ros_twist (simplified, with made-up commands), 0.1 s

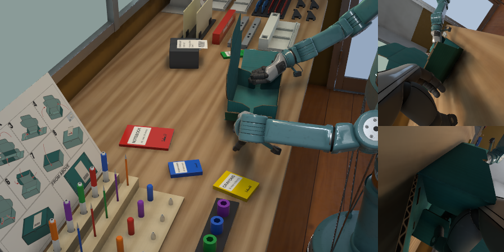R 530 -112 44, 92 -13 -37, 14 99 -1, 0, tips 18 36 106, 19 51 108, 6 45 63. L 531 258 40, 32 -31 -89, 4 95 -31, 47, tips 15 -16 124, 21 -78 125, 4 -78 125. Base. Camera 471 1474 879, 14 -82 -55, -99 -17 1

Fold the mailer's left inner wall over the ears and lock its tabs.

right_twist: {linear: {x: 0.000, y: 0.000, z: 0.000}, angular: {x: 0.00, y: 0.00, z: 0.00}}
right_gripper: {position: 0.000}
right_thumb: {thumb_x: 0.000, thumb_y: 0.000, thumb_z: 0.000}
right_index: {index_x: 0.000, index_y: 0.000, index_z: 0.000}
right_middle: {middle_x: 0.000, middle_y: 0.000, middle_z: 0.000}
left_twist: {linear: {x: -0.009, y: -0.113, z: -0.009}, angular: {x: 0.09, y: 0.00, z: -0.01}}
left_gripper: {position: 0.047}
left_thumb: {thumb_x: 0.000, thumb_y: 0.000, thumb_z: 0.000}
left_index: {index_x: 0.000, index_y: 0.000, index_z: 0.000}
left_middle: {middle_x: 0.000, middle_y: 0.000, middle_z: 0.000}
cmd_vel: {linear: {x: 0.000, y: 0.000}, angular: {z: 0.00}}
